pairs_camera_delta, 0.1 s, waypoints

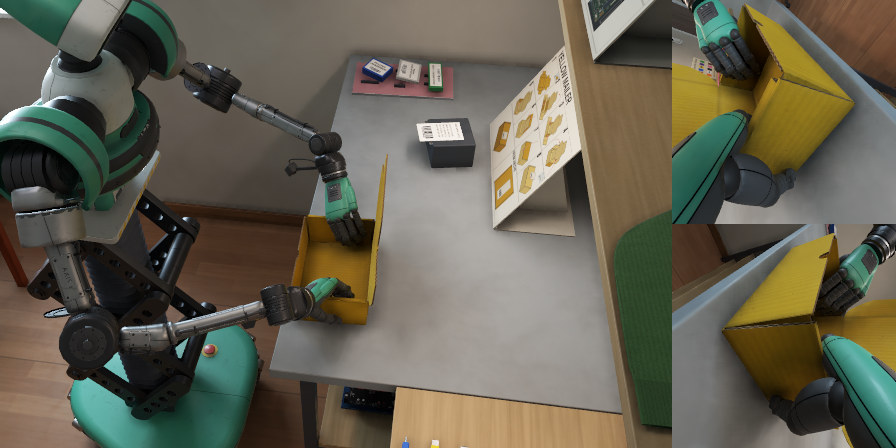R 5 194 1494, 60 59 55, 8 -72 69, 4, tips 17 40 123, 20 58 125, 4 59 125, -12 59 122, -28 59 109. L 34 25 1669, 44 70 57, 12 -67 73, 9, tips 15 -44 122, 20 -68 124, 4 -68 124, -12 -68 121, -28 -71 110. Base. Camera 2000, -1 -72 -70

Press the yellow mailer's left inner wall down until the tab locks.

R: position x=+1 y=+10 z=-5 rotation rx=+1.3 ry=-3.5 rz=+2.9 grip=-3 thumb thumb_x=+1 thumb_y=+25 thumb_z=-12 index index_x=+1 index_y=-13 index_z=-5 middle middle_x=+1 middle_y=-9 middle_z=-4 ring ring_x=+0 ring_y=-2 ring_z=-1 little little_x=+1 little_y=-2 little_z=-1 | L: position x=+1 y=-8 z=+9 rotation rx=+0.6 ry=-2.8 rz=+2.9 grip=-9 thumb thumb_x=+2 thumb_y=-21 thumb_z=-10 index index_x=+0 index_y=+9 index_z=-2 middle middle_x=+0 middle_y=+6 middle_z=-1 ring ring_x=+0 ring_y=+4 ring_z=-1 little little_x=+0 little_y=+2 little_z=-1 | base forward=+0 left=+0 turn_left=+0.0
